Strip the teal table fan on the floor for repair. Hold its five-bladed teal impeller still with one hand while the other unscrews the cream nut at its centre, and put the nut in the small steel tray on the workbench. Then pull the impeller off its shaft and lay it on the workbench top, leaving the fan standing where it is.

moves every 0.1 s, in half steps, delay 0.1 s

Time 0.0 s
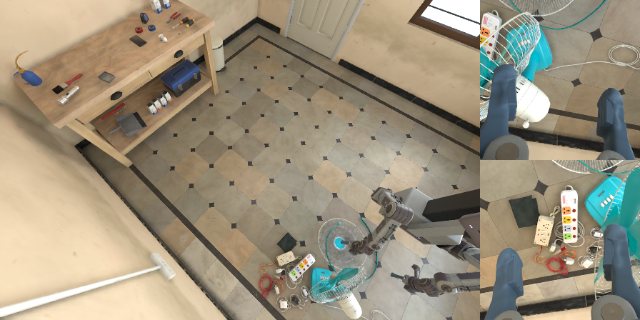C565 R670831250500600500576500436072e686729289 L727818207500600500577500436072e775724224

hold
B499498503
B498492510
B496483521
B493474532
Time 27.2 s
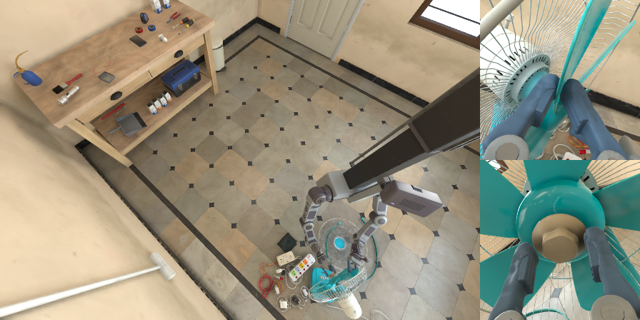C565 R660885205542487410415530456042e615852289 L683864210445485418418491556002e738840297

hold
hold
R500498496495502512500
R501498497484506530500
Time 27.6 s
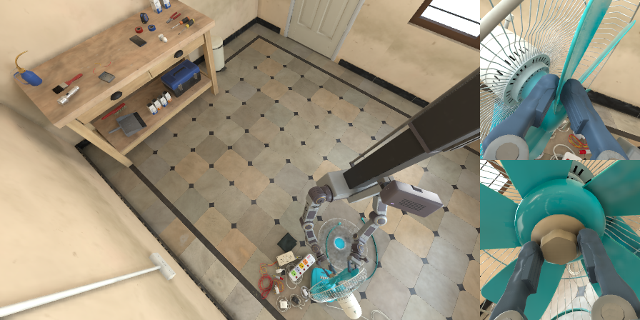C565 R660885204543487411425550457031e615852289 L683864210445485418418491556002e738840297

R499498498469510564500
R499498498456514593500
R499498498448516612500
R500498500444516618500
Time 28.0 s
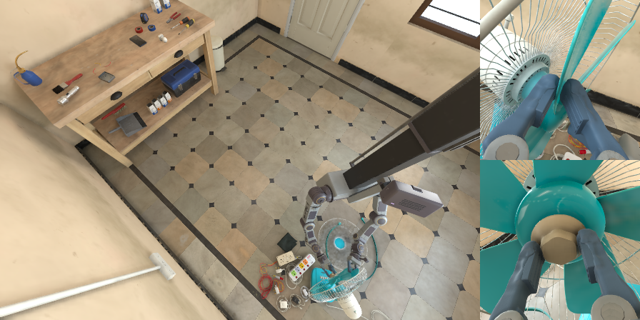C565 R660885204542487410410507457030e616852288 L683864210445485418418491556002e738840297

R500498500442516619500
R500498500442516619500
R502498499442516619500
R502498499445516620500
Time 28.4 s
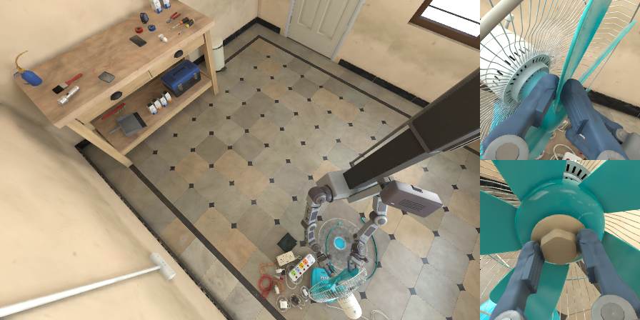C565 R660885204542487410424441473030e618851286 L683864210445485418418492556002e738840297

R502498499445516620500
R502498499445516620500
R502500499443516621500
R502500499443516621500
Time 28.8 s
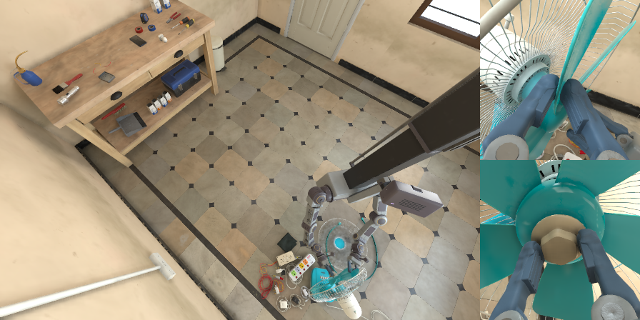C565 R660885204542487410484402507030e618849285 L683864210445485418418492556002e739840297

R502500499442516619500
R502500499442516619500e504498498
R502500499444516618500
R502502499445516620500
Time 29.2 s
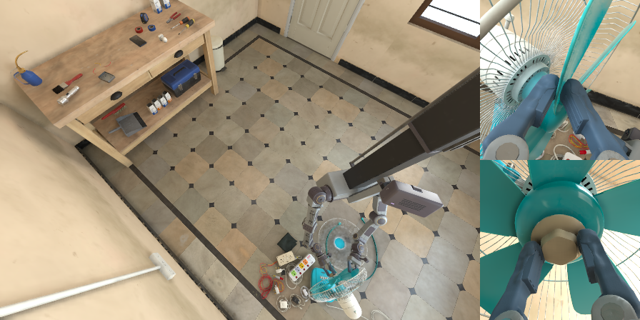C565 R660885205542486410561431539030e619848283 L683864210445485418418491556002e738840297

R502502499445516620500
R500502500443516621500
R500502500443516621500e502494495
R499502498443516621500
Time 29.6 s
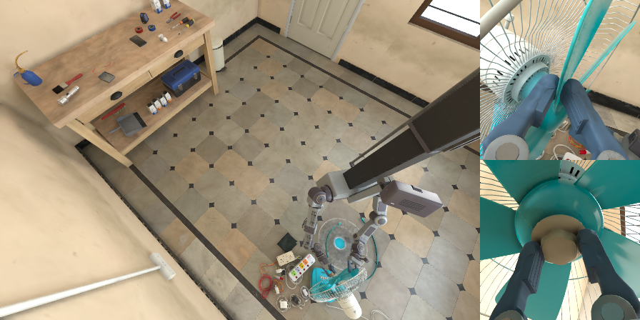C565 R660885205542486410591504542030e619846281 L683864210445485418418491556002e738840297

R499502498445516620500
R499502498445516620500
R499502498445518620500
R497502499443518621500
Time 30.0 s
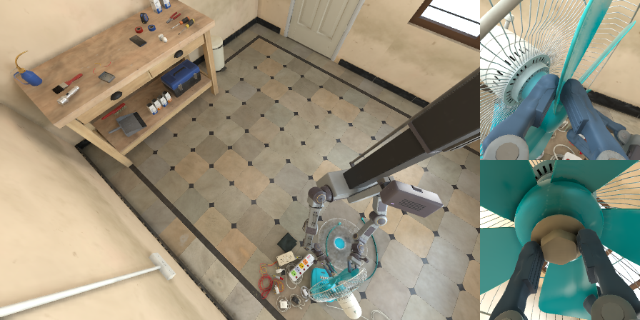C565 R660885205542486410570568522030e619844279 L683864210445485418418491556002e738840297

R498502501443518621500e505486488
R498502501445516616500
R496502502456514593500e514478482
R496500502470510566500
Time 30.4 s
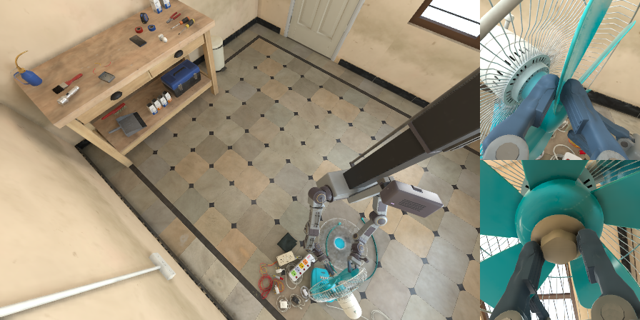C565 R660885205543487411498599484030e620842277 L683864210445485418418492556002e738840297

R496500502483506537500
hold
hold
hold
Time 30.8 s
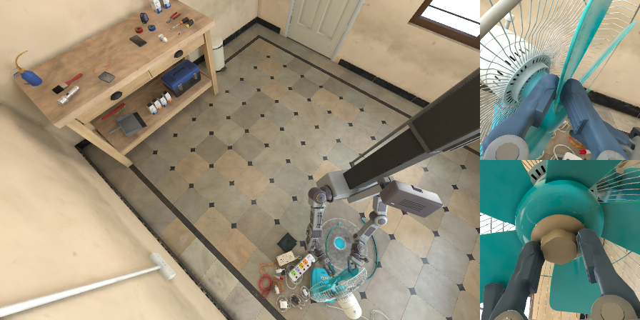C565 R660885205542487410476594475030e622839274 L683864210445485418418492556002e738840297

R496500500501498497512
R496500502504498489500e505496497
R496500502521494456500
R498498496538488419500
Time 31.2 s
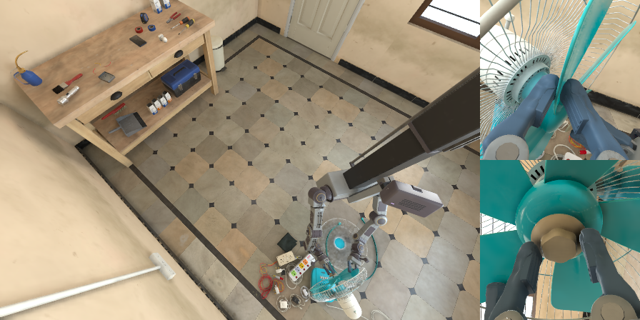C565 R659885206543487410478594476035e622838274 L683864210445485418418492556002e738840297

R499498494550484393500
R498498496554482382500
R498498496556482382500
R498500496556482382500
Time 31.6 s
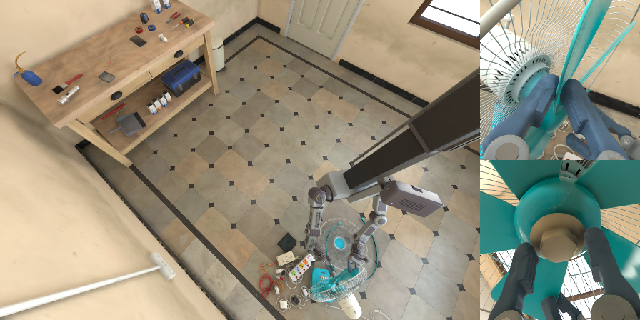C565 R660885206543487410543590507042e621840276 L683864210445485418418491556002e738840297

R497498495556482382500
R498500496556484382500
R498498496556484382500
R498500496555482380500
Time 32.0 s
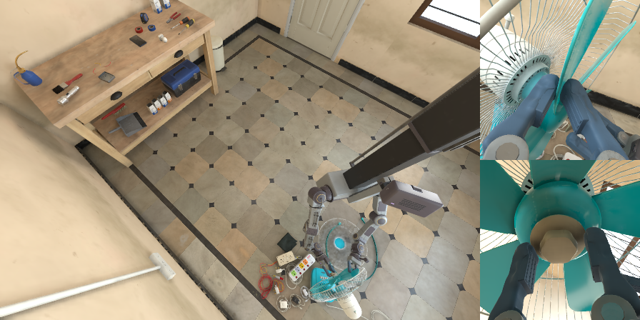C565 R660885206542487410588531537042e619843278 L683864210445485418418491556002e738840297

R498498496555482380500
R498500496556482382500
R498498496556482382500e496514515
R498500496556482382500
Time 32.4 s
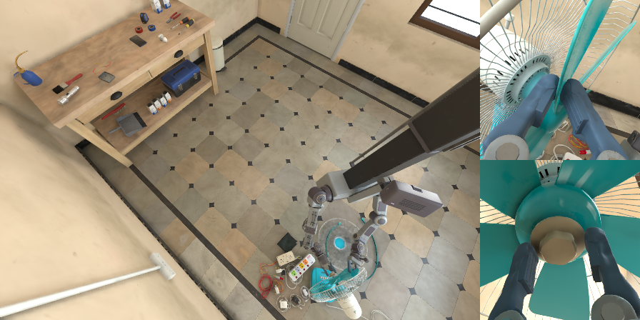C565 R660885206542487410576452543042e619845280 L683864210445485418418491556002e738840297

R498498496556482382500
R498498496556482382500
R498498496556482382500
R498498496555482380500
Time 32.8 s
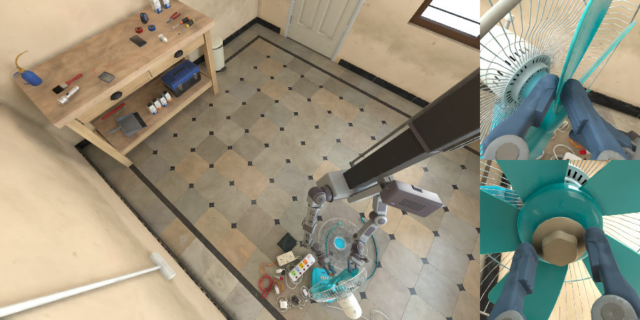C565 R660885206543487410516404522042e618847283 L683864210445485418418491556002e738840297

R498498496555484380500
R498500496554484387500
R499498494538488419500
R500498491522492454479
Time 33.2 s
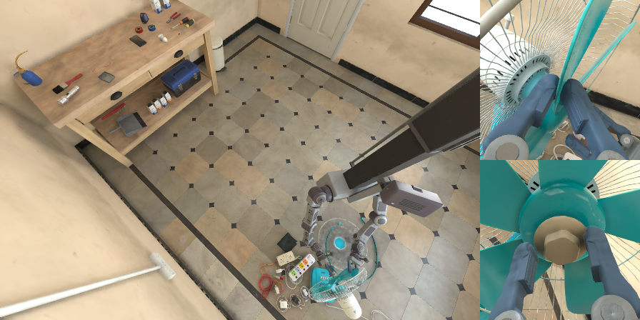C565 R660885206542487410448416488042e618849284 L683864210445485418418491556002e738840297

R501498493508496480500
R502500495502500495500
R500500496495502512500
R500500496486504531500
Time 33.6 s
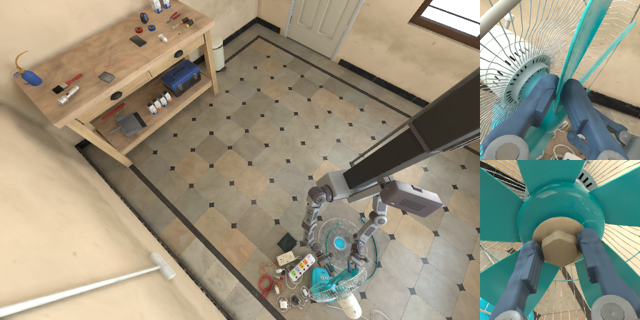C565 R660885205542487410437425481031e618849285 L683864210445485418418491556002e738840297

R501500497471508563500
R499500498456514593500
R499500498447516610500
R499500498445518616500
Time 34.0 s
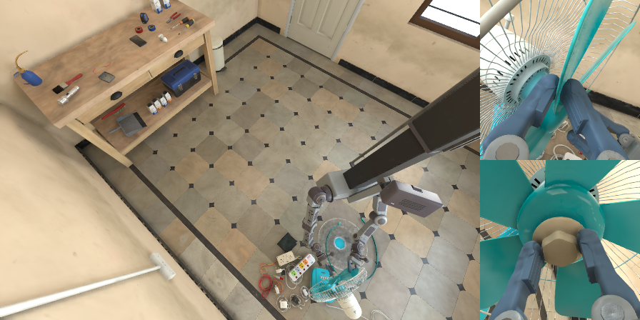C565 R660885205542487410472404501030e618849284 L683864210445485418418491556002e738840297

R499500498444518618500
R499500498444518618500
R499500498444516618500
R499498498444516618500e502496495
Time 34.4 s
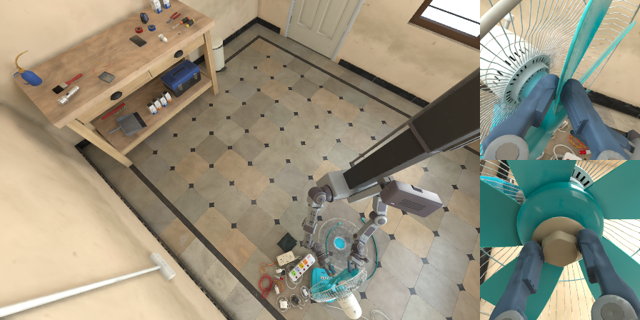C565 R660885205542487410542415532030e619847282 L683864210445485418418491556002e738840297

R500498500444516618500
R498498501443516617500
R499498503445514616500
R499498503445514616500
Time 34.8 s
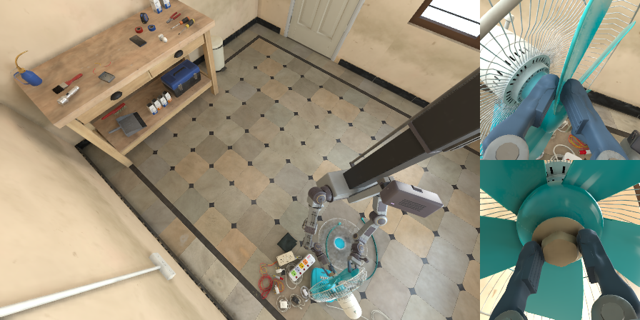C565 R660885205541487410588479544030e619846281 L683864210445485418418491556002e738840297

R499498503446516618500
R498498505445516616500
R498500505445516616500
R498500505448514612500
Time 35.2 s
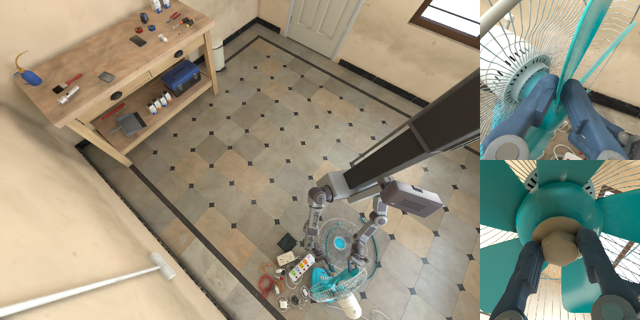C565 R659885206542487410579555529030e619843278 L683864210445485418418492556002e738840297

R496500506458512592500
R497498499469510564500
R498498496483506533500e500500500
R498498496
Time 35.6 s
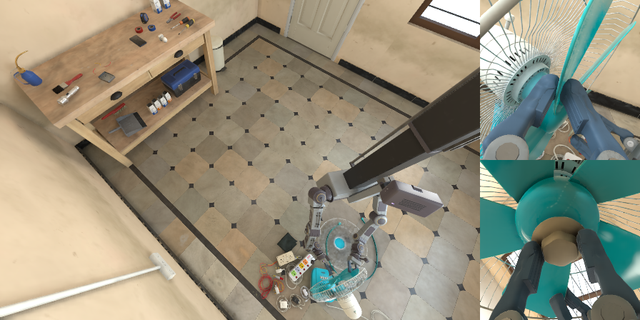C565 R659885207542487410540591506030e621840276 L683864210445485418418492556002e738840297

R496498497497500504500
hold
hold
hold
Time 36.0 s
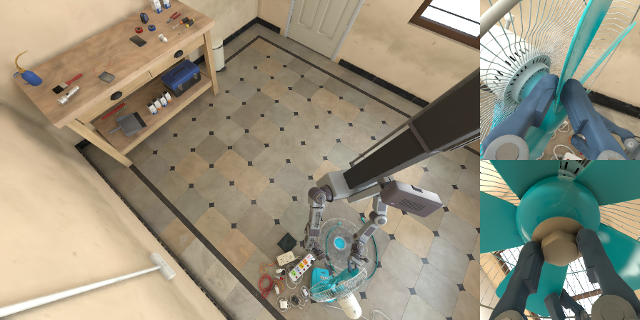C565 R659885207543486411537593504030e621841276 L683864210445485418418491556002e738840297

hold
R499498494
R498498492
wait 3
R490502516 L496500493500498500520
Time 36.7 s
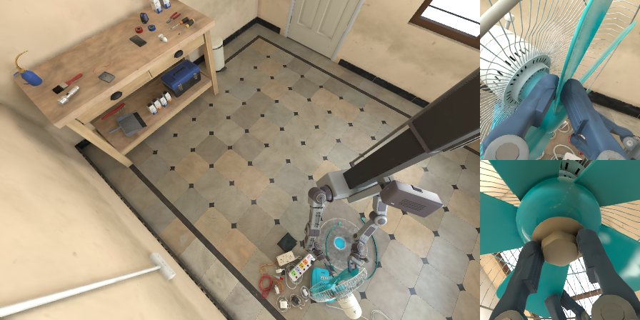C565 R659885207543486411538593504030e621841276 L683864210445485418418491556002e738840297

R481504534 L497500495
R477504540 L499500498
R478502533501498502500 L504502503
R483504528501496502500 L508502512
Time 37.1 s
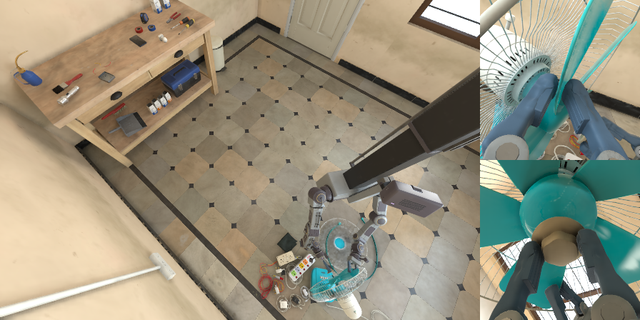C565 R657886211543487410537593504030e619841276 L683864210446484417417492556005e738840297

R491512536505496502500e515492495 L512504516503500501500
R488510535503496501500e549482487 L512504516
R485502529499496503500e569476486 L510502515500500500500
R480486505498490505500e559472485 L514502524
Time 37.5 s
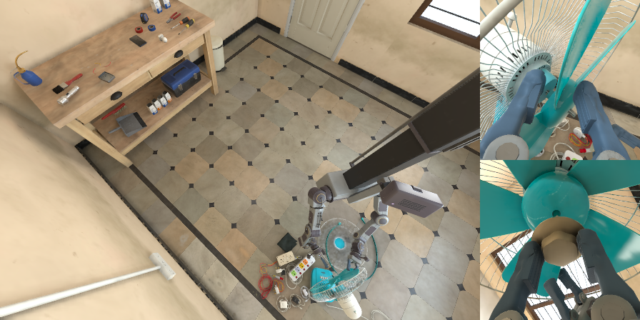C565 R654887217545489411536593507030e622839275 L684864212446485417417491555026e742840298

R479476479502480513500e533460477 L521502543
R476472460507472519500e514450469 L528502571500500500504
R471470454511468523500e502448468 L532498598
R461470452517470525500e499448470 L530494617500500500529
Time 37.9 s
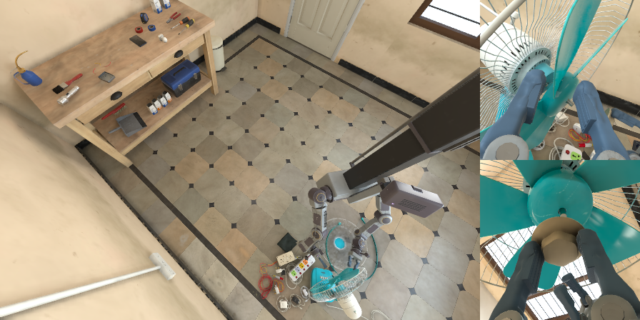C565 R651885217553492415531595510030e629833271 L687865217446485417417491555026e749840300

R448470452520474528500e496450473 L530492626
R433468455526480530500e497452479 L526492617498502501538
R417468458527486533500e498458481 L518494596
R407464461529494533500e497464486 L511494564
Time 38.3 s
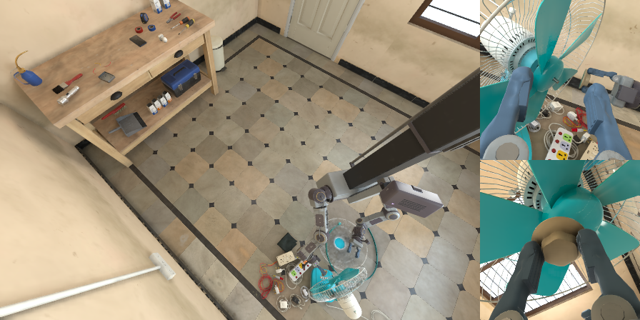C565 R642879208568513428510596527030e628825266 L693863240447486417417491555051e764839308

R397462466531500532500e484466486 L505496533
R391458473532508529500
R386456480532514529500
R380454487531520527500e452436483
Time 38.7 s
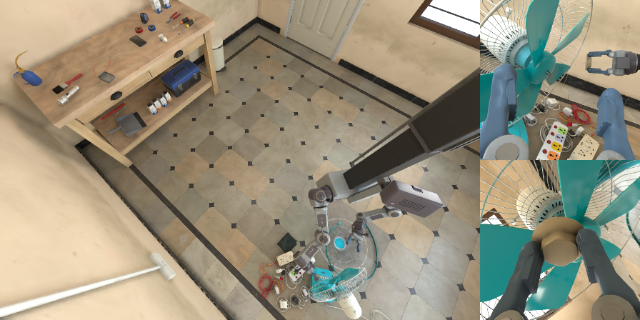C565 R627873202566536434493590542030e625818264 L695863249446485417417491555072e767838311

R380454496532522524500e445418482
R383452506530524521500e445412487
R386450513529528519500e455414495
R387448519528532517500e462418501
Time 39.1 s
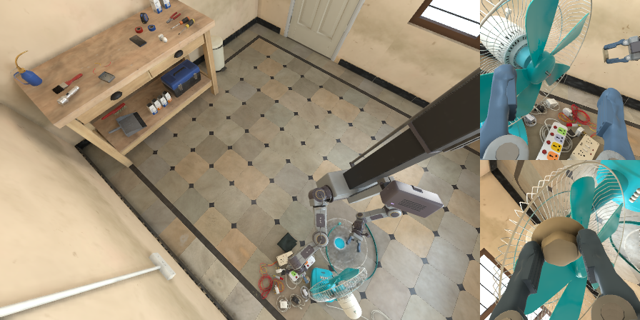C565 R603864200548560436485577562030e617805261 L695863249446485417417491556072e767838311

R392448524527534514500e463418507
R394450529526536512500e461418512
R397450535523536511500e464418518
R400450542523538511500e466420521
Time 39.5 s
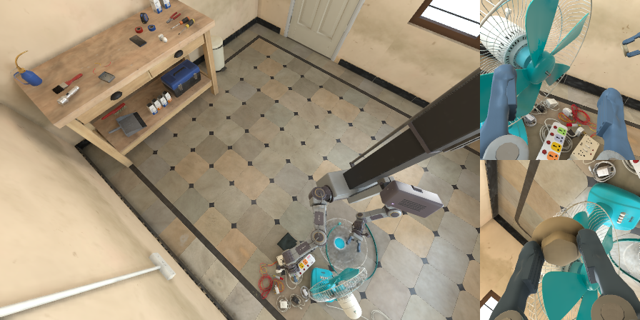C565 R583855204529574440493565576030e609791262 L695863249446485417417491556072e767838311

R406452548522538509500e474428524
R410454553521540506500
R416456556520542504500
R418456560519542502500e485456523 L500500500
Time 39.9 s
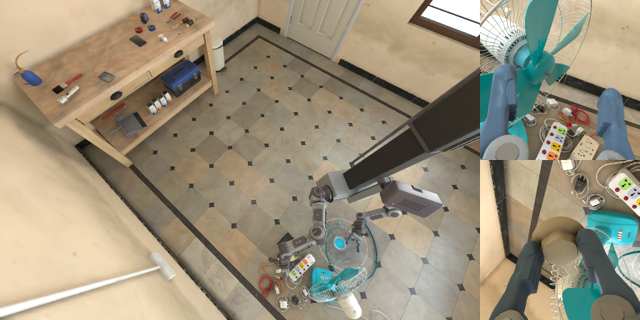C565 R566846212512583445509554584030e604778266 L695863249446485417417491556072e767838311

R422458565519542502500e485456523
R428460566516542501500
R433462568515542499500
R438464573515542499500
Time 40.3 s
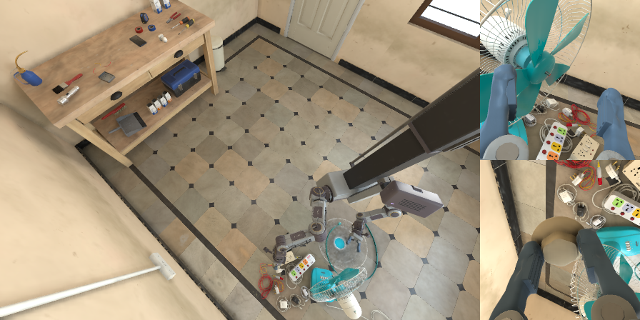C565 R552838224498589454531544584030e601770270 L695863249446485417417491556072e767838311

R443466575514542497500
R448470576513544496500
R454472578513544496500
R459474580513542494500
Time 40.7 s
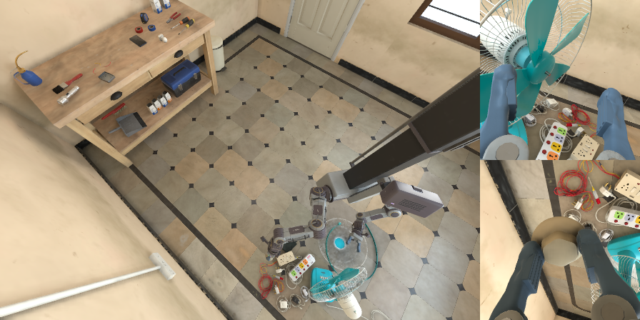C565 R541832237489592464553537576030e599765273 L695863249446485417417491556072e767838311

R462476583514542493500
R467478583514542491500
R471480583512544492500
R478482582511542490500
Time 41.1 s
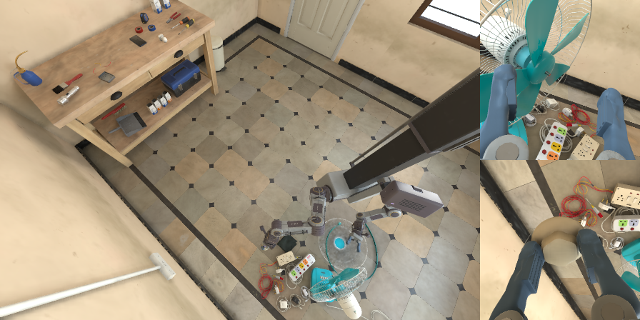C565 R535828252485596475573528562030e597761277 L695863249446485417417491556072e767838311

R482486582511542490500
R489488583512542488500
R494490583512542488500
R497492581511542486500
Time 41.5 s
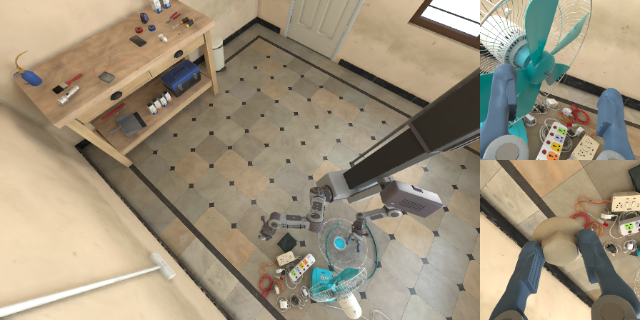C565 R531825267486598485589519542030e594758281 L695863249446485417417491556072e767838311

R500494582511542486500
R502494581510542484500
R504494581510540484500e482482536
R503496574509536487500
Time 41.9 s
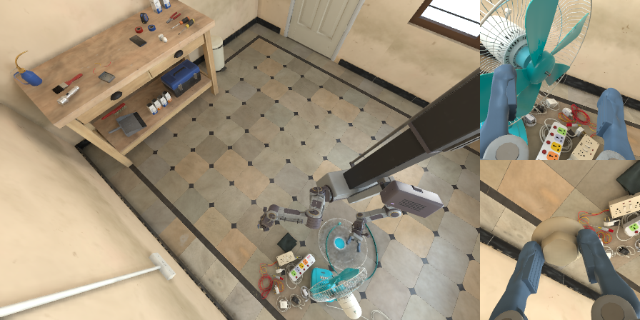C565 R531824282493600494598508518030e591756285 L695863249446485417417491556072e767838311

R503496561508530489500
R502496541505522493500
R501498520
hold
